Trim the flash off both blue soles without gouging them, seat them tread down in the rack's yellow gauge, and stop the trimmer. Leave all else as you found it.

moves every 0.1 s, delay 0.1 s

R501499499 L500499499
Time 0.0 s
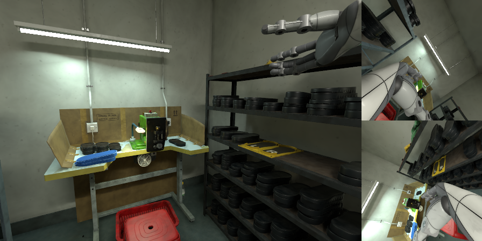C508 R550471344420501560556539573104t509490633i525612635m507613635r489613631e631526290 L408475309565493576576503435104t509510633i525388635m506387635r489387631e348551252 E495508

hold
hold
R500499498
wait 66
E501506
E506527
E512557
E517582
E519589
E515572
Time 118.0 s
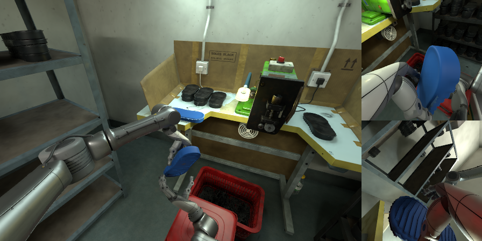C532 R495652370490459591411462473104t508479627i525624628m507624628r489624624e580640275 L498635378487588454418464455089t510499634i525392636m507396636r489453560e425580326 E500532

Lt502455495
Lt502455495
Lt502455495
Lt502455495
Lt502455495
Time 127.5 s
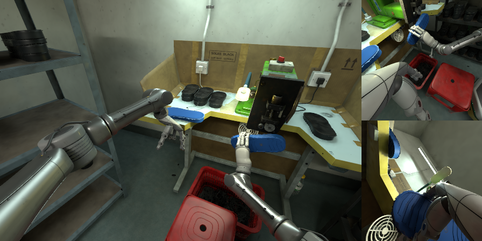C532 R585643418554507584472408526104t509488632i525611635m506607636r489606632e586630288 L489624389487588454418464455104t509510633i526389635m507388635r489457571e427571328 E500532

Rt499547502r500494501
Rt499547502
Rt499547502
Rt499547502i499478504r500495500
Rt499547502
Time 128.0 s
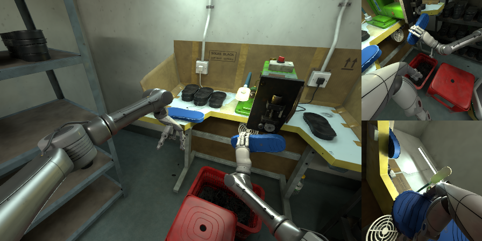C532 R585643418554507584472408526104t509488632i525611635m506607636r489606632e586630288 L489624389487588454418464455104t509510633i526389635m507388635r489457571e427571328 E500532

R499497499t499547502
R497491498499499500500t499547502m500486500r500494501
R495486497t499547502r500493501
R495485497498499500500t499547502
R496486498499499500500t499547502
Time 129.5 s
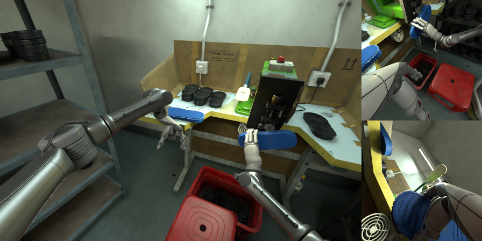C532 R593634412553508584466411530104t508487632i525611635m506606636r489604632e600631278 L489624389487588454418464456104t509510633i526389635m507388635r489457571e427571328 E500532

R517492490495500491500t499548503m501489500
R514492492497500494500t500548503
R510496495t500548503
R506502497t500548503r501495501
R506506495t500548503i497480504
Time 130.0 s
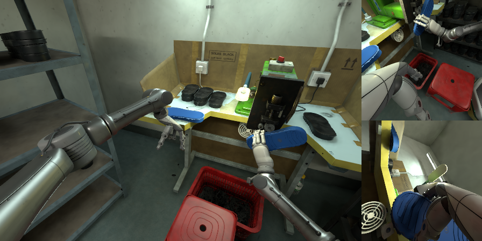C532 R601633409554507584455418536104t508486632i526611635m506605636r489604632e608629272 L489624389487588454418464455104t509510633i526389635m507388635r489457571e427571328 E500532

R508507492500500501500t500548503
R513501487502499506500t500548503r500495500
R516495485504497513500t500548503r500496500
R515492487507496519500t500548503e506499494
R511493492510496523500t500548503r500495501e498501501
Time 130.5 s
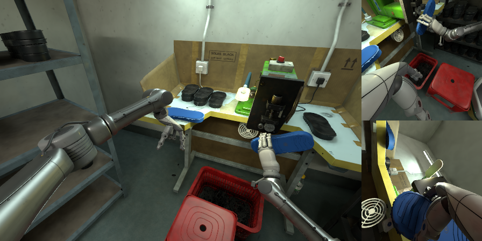C532 R607634404552509585462414533104t508486632i525611635m506605636r489604632e611629268 L489624389487588454418464456104t509510633i526389635m507388635r489457571e427571328 E500532

R507496497511497524500t500548503e491504505
R505497499511497524500t500548503e487506508
R503496500511498523500t500548503r501496500e485506509
R503496501510499521500t500548503e486504510
R501493502507500514500t500548503
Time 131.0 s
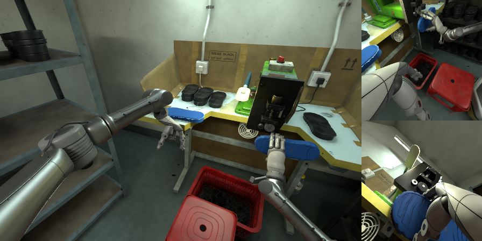C532 R611633403541513590501401514104t508486632i525611635m506605636r489604632e608631269 L489624389487588454418464456104t509510633i526389635m507388635r489457571e427571328 E500532

R501491503503500507500t500548503r500495500
R500493501501500502500t500548503
R499496500t500548503
Rt501548503
Rt501548503r501494501
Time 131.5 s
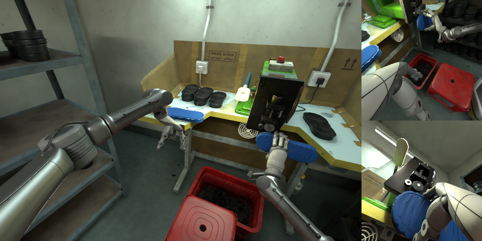C532 R612631404539513591516401507104t508486632i525611635m506605636r489604632e606631271 L489624389487588454418464455104t509510633i526389635m507388635r489457571e427571328 E500532

Rt501548503
Rt501548503
Rt501548503r500495500
Rt501548503
Rt501548503
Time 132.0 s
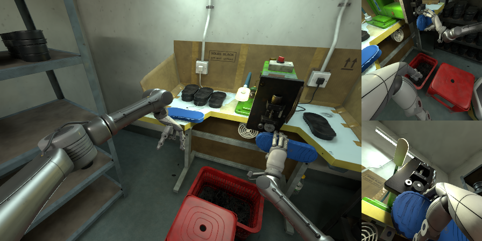C532 R611631404539513591515401507104t508486632i525611635m506605636r489604632e606631271 L489624389487588454418464455104t509510633i526389635m507388635r489457571e427571328 E500532

Rt501549503m500489500
Rt501549503
Rt501549503i498481504r501494501
Rt501549503
Rt501549503
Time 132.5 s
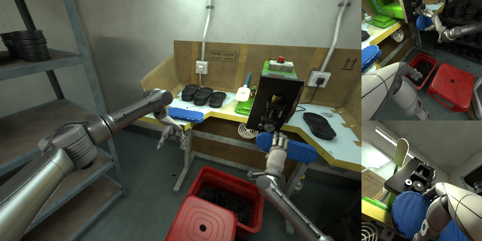C532 R611631404539513591515401507104t508486632i525611635m506605636r489604632e606631271 L489624389487588454418464455104t509510633i526389635m507388635r489457571e427571328 E500532

Rt501549503r501495500
Rt501549503
Rt501549503
Rt501549503
R499496499t501549503
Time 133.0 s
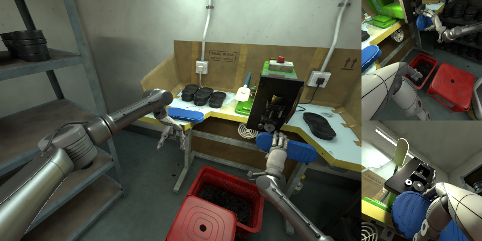C532 R611631404539513591515401507104t508486632i525611635m506605636r489604632e606631271 L489624389487588454418464455104t509510633i526389635m507388635r489457571e427571328 E500532

R499492499t501549503r500494501
R498489499501500499500t501549503
R498489499501499499500t501549503
R499492499502499502500t501549503r501495501
R501496499504500507500t501549503
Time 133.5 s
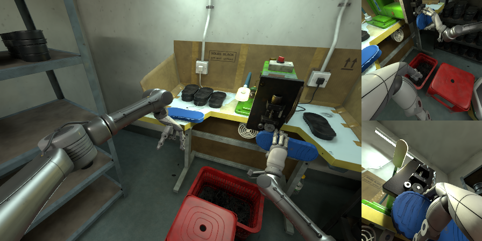C532 R611628404538512592515401507104t508486632i525611635m506605636r489604632e606631270 L489624389487588454418464455104t509510633i526389635m507388635r489457571e427571328 E500532

R502498498507500513500t501549503
R503500497510500518500t502551503i498476504m500489499r499497500
R502501498511500522500t502551503
R499503499512501524500t502551503
R498504500512501526500t502551503i498479503r500496500e477505513
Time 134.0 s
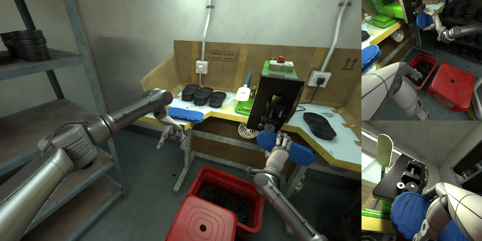C532 R612629404535510593539408495104t508486631i526608636m507605636r489604632e601633272 L489624389486588454418464456104t509510633i526389635m507388635r489457571e427571328 E500532

R497503500513500527500t502551503e477503513
R496502501513500527500t502551503
R496502501512501526500t502551503i498481503r500495500
R497501501511501524500t502551503
R500499500510500523500t502551503i498482503
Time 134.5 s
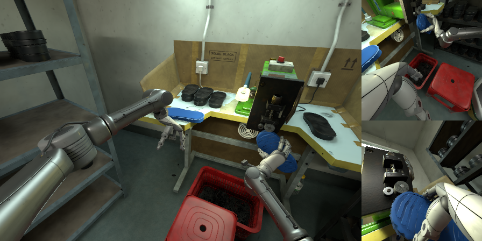C533 R610633405532505595575437478104t508486631i526606636m507604636r489604632e589636276 L489624389486588454418464456104t509510633i526389635m507388635r489457571e427571328 E500532

R500497499510500521500t502551503r500496500e490501507
R499498498509500519500t502551503i498480503
R499499499507500514500t502550503
R501501499503500508500t502550503m500488500
R501504498501500504500t502550502r501496501
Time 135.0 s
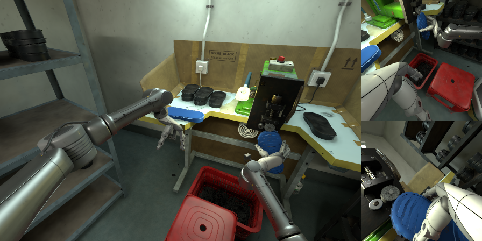C533 R611633405531500595591471470104t508487632i525608636m506605635r489604631e584637278 L489624389486588454418464456104t509510633i526389635m507388635r489457571e427571328 E500532

R501506497500500502500t501549502
R501505498500500502500t501549502r500493501
Rt501548502i499478504m500486500
Rt501547502
Rt500547502
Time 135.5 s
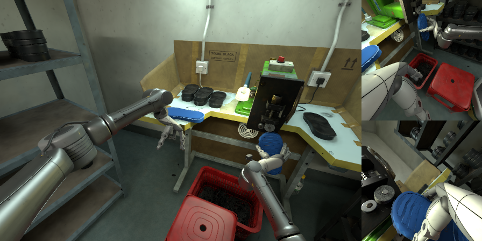C532 R611636405531500595592476470104t509488632i525610635m506606636r489605632e583637278 L489624389487588454418464455104t509510633i526389635m507388635r489457571e427571328 E500532

Rt500547502i499476504
Rt500547502
Rt500547502r501492501
Rt500548502
Rt500548502
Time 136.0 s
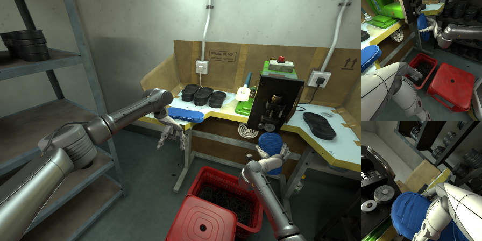C532 R611636405531500595592476470104t508488632i525609636m506606636r489605632e583637278 L489624389487588454418464455104t509510633i526389635m507388635r489457571e427571328 E500532

Rt500548502r500493501
Rt500548502
Rt500548502
Rt499548502
Rt499547502
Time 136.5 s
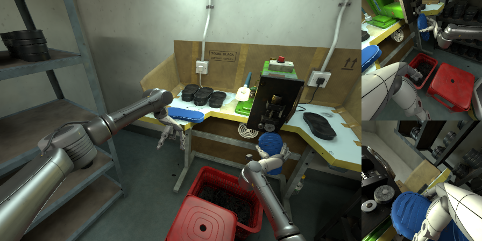C532 R611636405531500595592475470104t508488632i526609636m506606636r489605632e583637278 L489624389487588454418464455104t509510633i526389635m507388635r489457571e427571328 E500532

Rt499547502
R499499498t499547502
R497501493t499547502i498478503 L500498499501500501500
R494503486500500499500t499547502 L501497501502499503500
R488505478500501497500t499547502 L502495503504499505500e508491503
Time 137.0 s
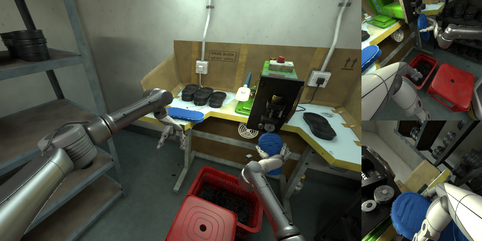C532 R611636404531500595592476470104t508488632i525609636m506606636r489605632e583638277 L489624389486588454418464455104t509510633i526389635m507388635r489457571e427571328 E500532

R479505476498501492500t499547502i499480503 L502493504505499506500
R466499485495502483500t499547502 L502493505505499506500
R457492496493502475500t499547502e489500505 L503494506504499505500
R452488502493502471500t498547502e490497511 L503495506504499505500
R453489501493501471500t498547502e492497509 L503495504504499504500
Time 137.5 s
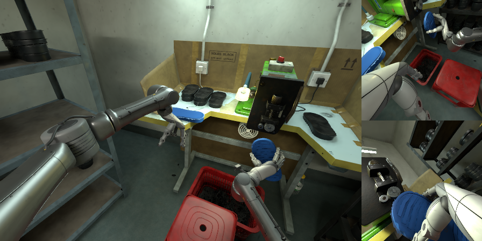C532 R598637396533500594584454470103t509488632i525608636m506606636r489605632e580642272 L490621392478589460423459451104t509510633i526389635m507388635r489457571e430567330 E500532

R452488498494500471500t498547502 L503495503503499503500
R452489496494499471500t498547502 L503495502503500502500
R451490495494499470500t498547502 L503496502502500501500
R452492494495498470500t498547502 L503497502
R452493492496498471500t498547502r501492501e504499500 L503497501
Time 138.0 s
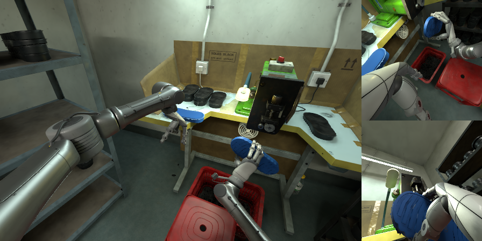C532 R574632395533494594548415478103t508488632i525608636m506606636r489605632e577642272 L492620395474590464425458448104t509510633i526389635m507388635r489457571e433565330 E500532

R452494490496497471500t498547502e507499499 L504497500
R451495489497497470500t498547502m499486500e508499498 L504497499500500499500
R451498489498496470500t497547502 L504497498500500498500
R452500488499496470500t497547502i499481503r500493501 L503497498500500497500
R452502488499496470500t497547502 L504497497499501497500
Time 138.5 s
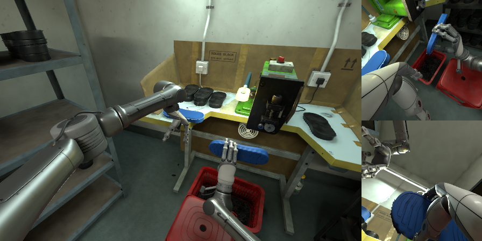C532 R548630390523485596500401485103t508488632i525608636m506606636r489605632e579643270 L494619396475590464425459448104t509510633i526389635m507388635r489457571e436564330 E500532

R452505487500496470500t497546502e508497502 L504498496498501497500
R452507488501496470500t497546502e508496504 L505498495498501497500
R452510488502496470500t497546502e505496506 L505497494499501497500
R452514488502497470500t497546502e502496507 L506497493499502497500
R453518489503497470500t497546502 L506497492498502498500
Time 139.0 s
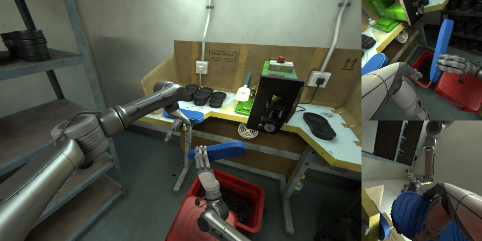C532 R522633384508476597450415483103t509488632i525608636m506606636r489605632e582642270 L497618394479590462422462451104t509510633i526389635m507388635r489457571e436565330 E500532

R453522491504497470500t497546502 L506497491498502498500
R454525492506498470500t496546502 L507496491498502498500
R458525493506499473500t496546502i500481503 L507498488498503499500
R469520496504499480500t496546502 L507503483
R482512498502499488500t496546502 L505509479
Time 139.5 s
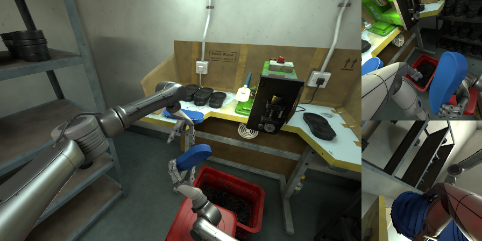C532 R498644379491467594416452475103t509488632i525608636m506606636r489605632e578641273 L500617390481590460419463455104t509510633i526389635m507388635r489457571e436565330 E500532

Rt496546502 L502510482500501499500
R498501500t496546502 L501508487
R500499500t496546502 L500503493
Rt496546502
Rt496546502
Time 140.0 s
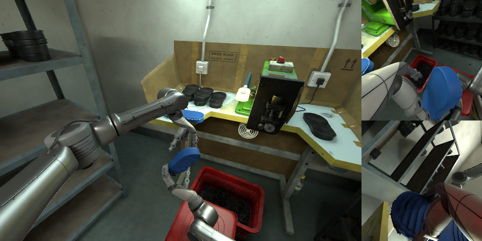C532 R493648379487466593411462474103t509488632i526608636m506606636r489605632e577641275 L502621383481590460418463457104t509510633i526389635m507388635r489457571e431570329 E500532

Rt496546502 L500499498
Rt496546502
Rt496545502
Rt496545502
Rt496545502
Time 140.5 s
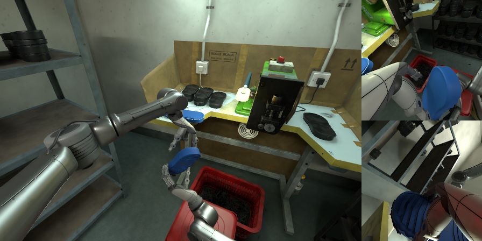C532 R493648379487467593411462474103t509488632i526608636m506606636r489605632e577641275 L502621383481590460418463457104t509510633i526389635m507388635r489457571e430570329 E500532

Rt496545502
Rt495545502 L500499499
Rt495545502
Rt495545502
Rt495545502
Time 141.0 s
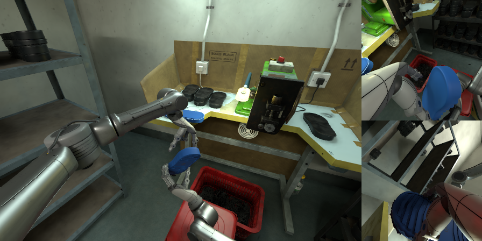C532 R493648379487467593411462474103t508488632i526608636m506606636r489605632e577641275 L502621383481590460418463457104t509510633i526389635m507388635r489457571e431570329 E500532

Rt495545502
Rt495545502r501492501
Rt495545502
Rt495545502i498481503
Rt495545502
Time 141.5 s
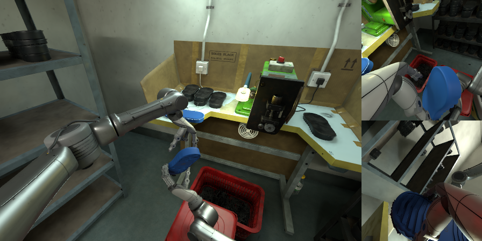C532 R493648379487467593411462474103t508488632i526608636m506606636r490605632e577641275 L502621383481590460418463457104t509510633i526389635m507388635r489457571e431570329 E500532

Rt495545502r500492501 L500501497
Rt495545502 L500503495
Rt495545502 L500505492
Rt495545502 L500506490499500499500
Rt495545502i499482503 L500507489
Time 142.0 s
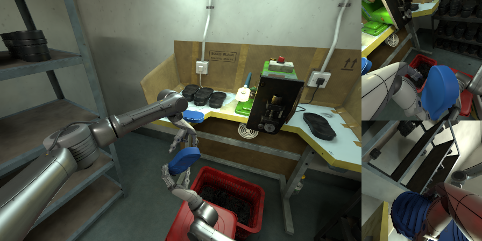C532 R493648379487467593412462474103t508488632i525608636m506606636r490605632e577641275 L502623381481590460418463457104t509510633i526389635m507388635r489457571e429571329 E500532

Rt495545502 L500508489
Rt495545502 L500508488499500499500
Rt495545502 L501508489
Rt495545502 L500506491
Rt495545502 L500504493
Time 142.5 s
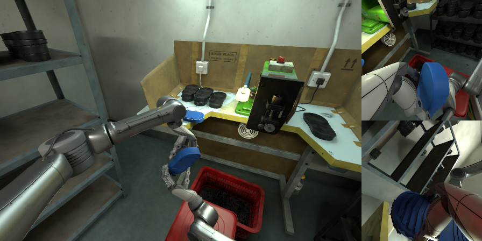C532 R493648379487467593411462474103t508488632i526608636m506606636r490605632e577641275 L503627376482589459417464457104t509510633i526389635m507388635r489457571e426575327 E500532

Rt495545502
Rt495545502 L500500498
R500499500500500499500t495544502 Li500498499
Rt495544502
Rt494544502
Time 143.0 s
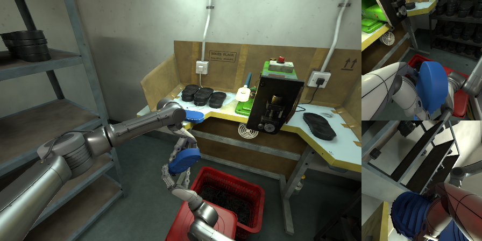C532 R493648379487466593411462474103t508488632i526608636m506606636r490605632e577641275 L503628374482589459417464457104t509510633i526389635m507388635r489457571e425576327 E500532

R500498499t494544502 Lt500499500m500503500
Rt494544502 Lm500506500
Rt494544502
Rt494544502m500485500 Lm500506500
Rt494544502 Li500497499m500506500
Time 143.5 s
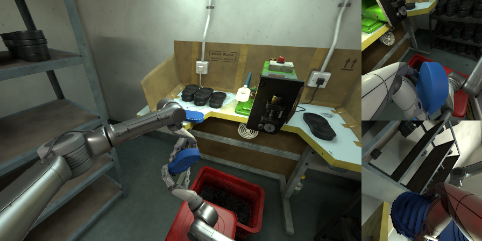C532 R493648379487466593411462474103t508488632i526608636m506606636r490605632e577641275 L503628374482589458417464457102t509510633i526390636m507393635r489457571e425576327 E500532

Rt494544502 Lm500506500
Rt494544502 Lt500495501i500498499m500502500
Rt494544502 Lt501477503i500507502m500509500r500500498
Rt494544502 Lt501461502i499516503m500518499r500500497
Rt494544502 Lt502454499i499521503m499524498r500500497
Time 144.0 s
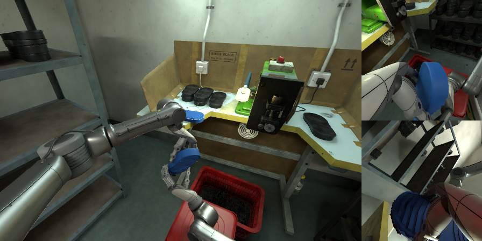C532 R493648379487466593411462474103t508488632i526608636m507606636r490605632e577641275 L503628374482589459417464457095t509505634i525391636m507397635r489457571e425576327 E500532

Rt494544502 Lt501459499m499526498r500500497
Rt494544502 Lt501458497i499517502m499528497r500500497
Rt494544502 Lt501458496r500500497
Rt494544502m499485501 Lt500458496r500500497
Rt494544502 Lt500458496r500499497
